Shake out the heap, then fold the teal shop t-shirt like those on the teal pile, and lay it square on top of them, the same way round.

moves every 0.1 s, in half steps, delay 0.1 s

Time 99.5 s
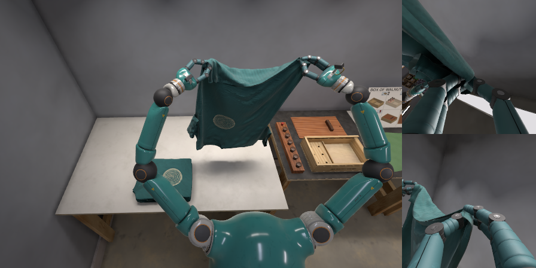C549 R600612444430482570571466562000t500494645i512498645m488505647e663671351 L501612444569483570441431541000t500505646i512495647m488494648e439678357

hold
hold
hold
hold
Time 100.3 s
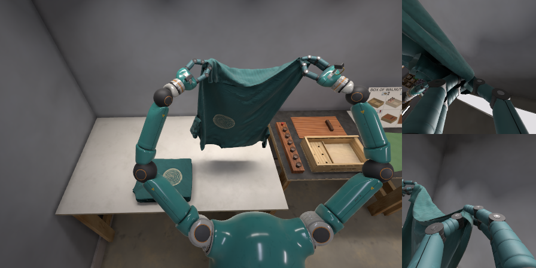C549 R600612444430482570571466562000t500494645i512498645m488505647e663671351 L501613444569483570441431541000t500505646i512495647m488494648e439678357

hold
hold
hold
hold
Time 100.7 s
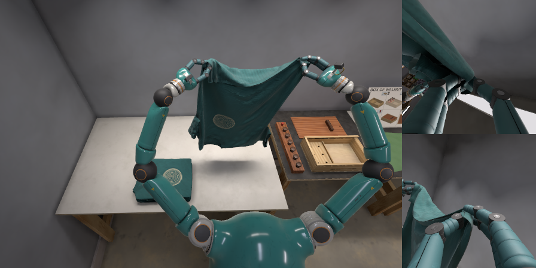C549 R600612444430482570571466562000t500494645i512498645m488505647e663671351 L501613444569483570441431541000t500505646i512495647m488494648e439678357

hold
hold
hold
hold
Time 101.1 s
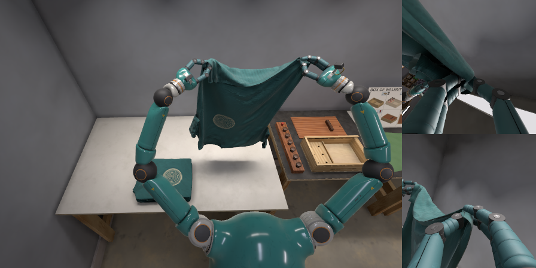C549 R600612444430482570571466562000t500494645i512498645m488505647e663671351 L501613444569483570441431541000t500505646i512495647m488494648e439678357

hold
hold
hold
hold
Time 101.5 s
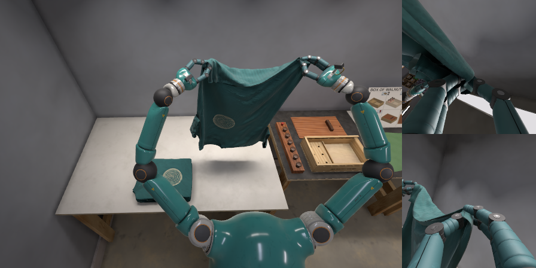C549 R600612444430482570571466562000t500494645i512498645m488505647e663671351 L501613444569483570441431541000t500505646i512495647m488494648e439678357

hold
hold
hold
hold
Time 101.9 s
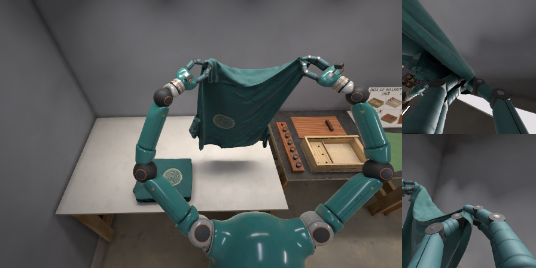C549 R600612444430482570571466562000t500494645i512498645m488505647e663671351 L501613444569483570441431541000t500505646i512495647m488494648e439678357

hold
hold
hold
hold
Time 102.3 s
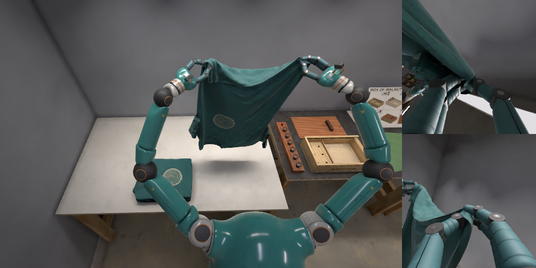C549 R600612444430482570571466562000t500494645i512498645m488505647e663671351 L501612444569483570441431541000t500505646i512495647m488494648e439678357

hold
hold
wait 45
R501496499 L497506500
R503492500 L494514500
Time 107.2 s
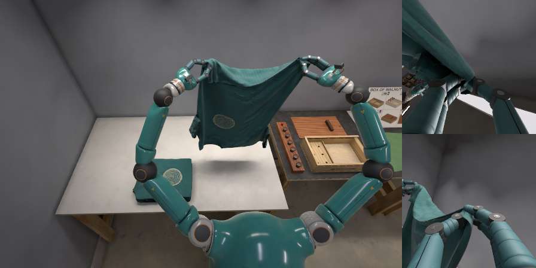C549 R600612444430482570571466562000t500493645i512498645m488505647e663671351 L501613444569483570441431541000t500505646i512495647m488494648e439678357

R506486500e492500510 L492522500
R507482499e491500514 L492530500
R510482499e491498514 L492532500
R510480499 L492532500
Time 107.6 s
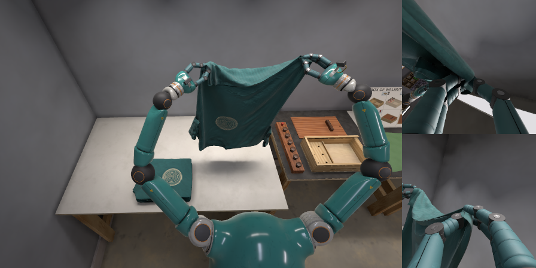C549 R602609444430483570571466562000t500493645i512498645m488505647e661671353 L499618444569483570441431541000t500505646i512495647m488494648e435682355

R507486499 L494524500
R504490499 L494516500
R503494500500500500500
hold
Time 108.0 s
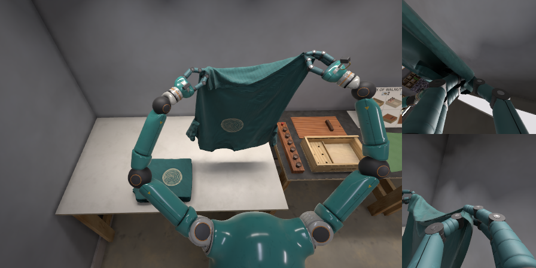C549 R603606444430482570571466562000t500493645i512498645m488505647e660670354 L497623444569483570441431541000t500505646i512495647m488494648e432684354

hold
hold
L500500500
hold
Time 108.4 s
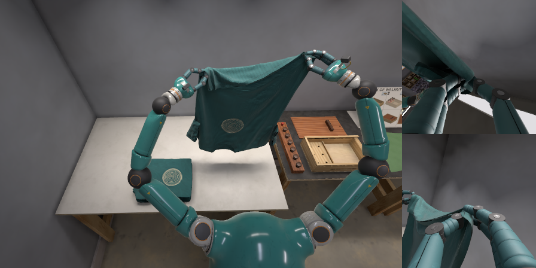C549 R603606444430483570571466562000t500493645i512498645m488505647e660670354 L497623444569483570441431541000t500505646i512495647m488494648e433684354

hold
hold
hold
hold
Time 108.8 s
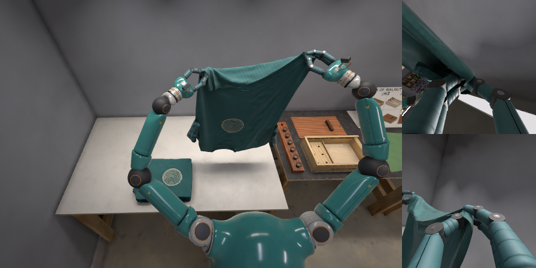C549 R603606444430483570571466562000t500494645i512498645m488505647e660670354 L497623444569483570441431541000t500505646i512495647m488494648e433684354

hold
hold
hold
hold
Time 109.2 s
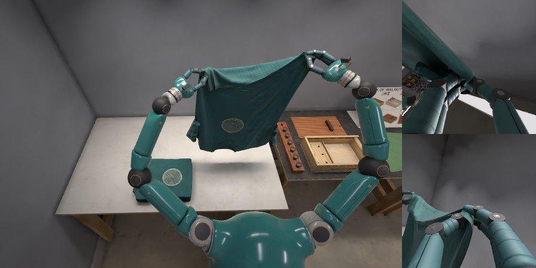C549 R603606444430483570571466562000t500494645i512498645m488505647e660670354 L497623444569483570441431541000t500505646i512495647m488494648e433684354

hold
hold
hold
hold
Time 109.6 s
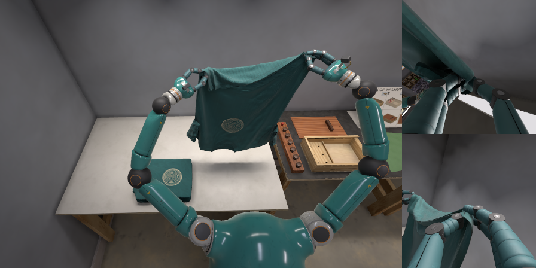C549 R603606444430483570571466562000t500494645i512498645m488505647e660670354 L497623444569483570441431541000t500505646i512495647m488494648e433684354

hold
hold
hold
hold
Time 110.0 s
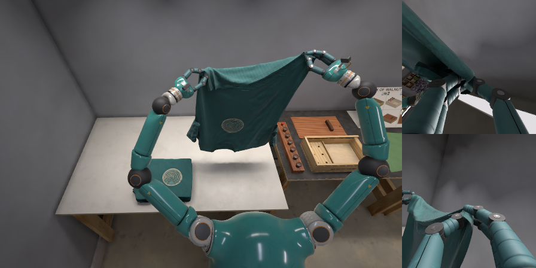C549 R603606444430483570571466562000t500494645i512498645m488505647e660670354 L497623444569483570441431541000t500505646i512495647m488494648e433684354

hold
R508494500 L492506500
R514484501 L487506501
R511460506 L488478505
R504438510 L495444512
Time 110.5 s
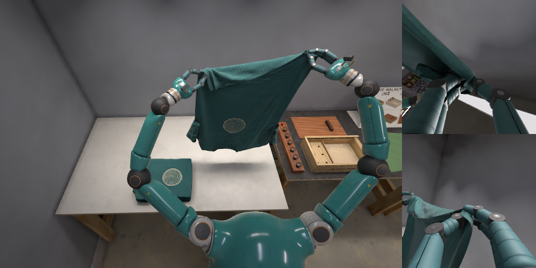C549 R605602445430483570571466562000t500494645i512498645m488505647e657668355 L495622444569483570441431541000t500505646i512495647m488494648e433684354

R499442511 L499442511
R500494503 L501492501
R502544490 L501544489
R507570483 L501570483
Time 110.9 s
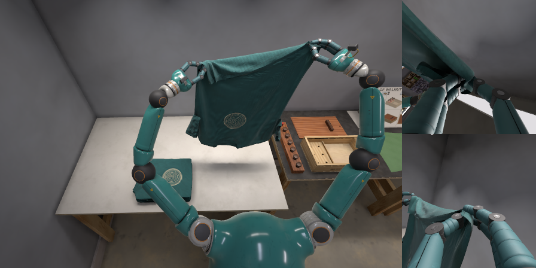C549 R605600445430483570571466562000t500494645i512498645m488505647e654667356 L495619445569483570441431541000t500505646i512495647m488494648e434683356

R504570480 L501572480
R500570482 L498570483
R498572483 L498570483
R499572484 L501570483
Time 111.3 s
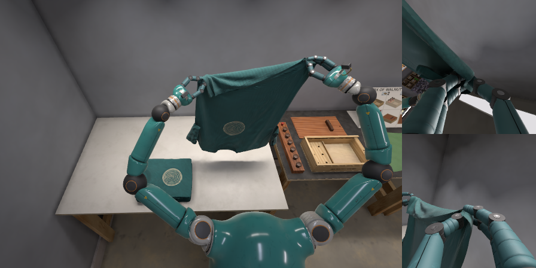C549 R605615441431482570571466562000t500494645i512498645m488505647e668676350 L495635441569483570441431541000t500505646i512495647m488494648e426690348

R501562486 L502562485
R500534492 L500534492
R500500500 L500502500
R500464508 L500466508
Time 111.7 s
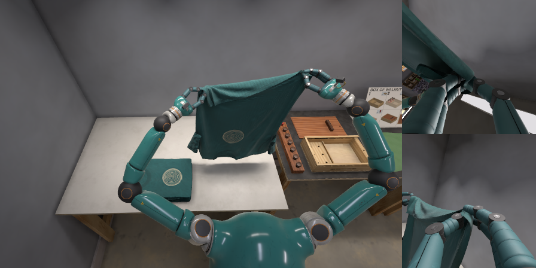C549 R605623439431482570571466562000t500494645i512498645m488505647e672680347 L496642439569483570441431541000t500505646i512495647m488494648e423693344

R499440514 L499440514
R501430516 L499428517e531468534
R501428516 L499428517e535464533
R501428516e442454525 L499430517
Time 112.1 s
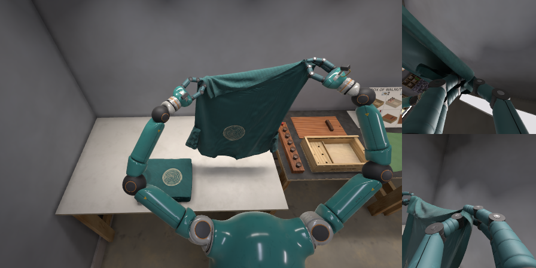C549 R605609443430483569570466562000t500494645i512498645m488505647e663673353 L496628442569483570441431542000t500505646i512495647m488494648e429687351

R499428517e432450523 L499430517
R501424516 L499426517
R501454513 L499452511
R501506499 L499506499
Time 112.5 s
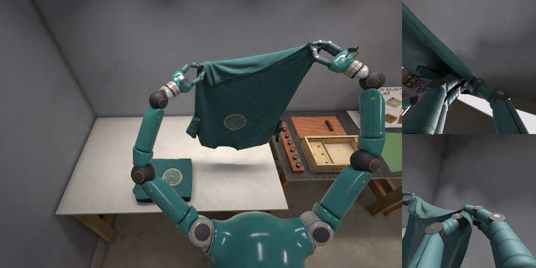C549 R605596446430483569570466563000t500494645i512498645m488505647e648663358 L495615446569483570441431542000t500505646i512495647m488494648e438680357

R505550488 L499552487
R507570483 L502570482
R501572483 L501570480
R499572484 L500572482
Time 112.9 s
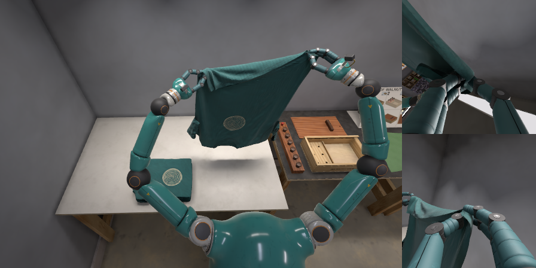C549 R605608443431482570571466562000t500494645i512498645m488505647e663672353 L496628442569483570441431541000t500505646i512495647m488494648e429687351

R499572484 L498572483500500500500
R501570483 L501570483
R501556486 L501556486
R500528492 L500528492
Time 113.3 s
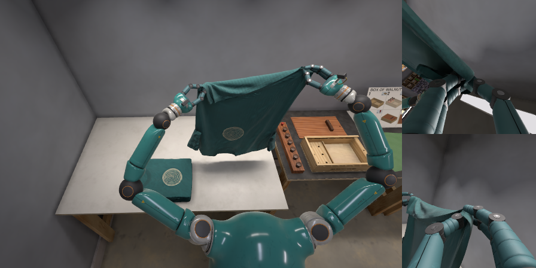C549 R605623439431482570571466562000t500494645i512498645m488505647e672681347 L496642439569483570440431541000t500505646i512495647m488494648e423693344

R500492503 L500492503
R501452513e471470518 L499452514
R499430520e455458527 L500430521
R500432521 L499432523
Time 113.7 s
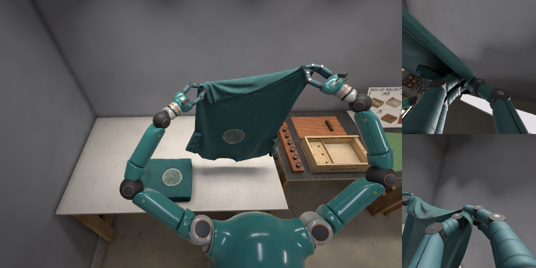C549 R605615441430483570571466562000t500494645i512498645m488505647e667676350 L496634441569483570441431541000t500505646i512495647m488494648e426690348

R500450518 L500450518
R500476508 L501476510
hold
R501498499 L499500499
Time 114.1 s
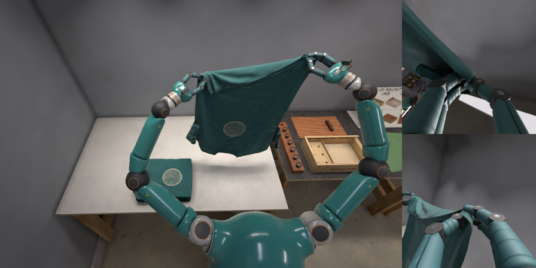C549 R605609444430483570570466562000t500494645i512498645m488505647e662672354 L496628444569483570441431541000t500505646i512495647m488494648e430687353

hold
hold
hold
hold
